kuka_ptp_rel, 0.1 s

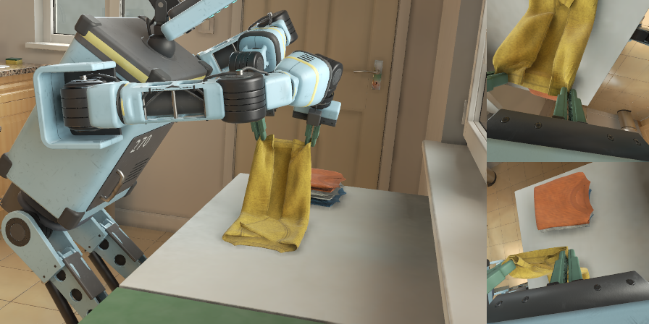R joints 129 -3 -84 68 -70 78 -21, 500 154 203, -14 39 -91, 99 6 -13, 4. L joints 155 24 -104 128 -71 97 5, 366 150 203, 13 41 -90, -99 6 -12, 5. Torso joints 336. Base. Camera 735 -1427 524, -25 94 -24, 96 27 6

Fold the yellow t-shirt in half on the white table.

R: PTP_REL {A1 0.01, A2 -0.12, A3 -0.01, A4 -0.13, A5 -0.01, A6 0.02, A7 -0.01}
R: GRIP(0.0)
L: PTP_REL {A1 0.00, A2 0.12, A3 -0.02, A4 0.08, A5 -0.04, A6 -0.02, A7 -0.03}
L: GRIP(6.1)
SET_base({forward 0.0, left -14.3, turn_left 0.00})
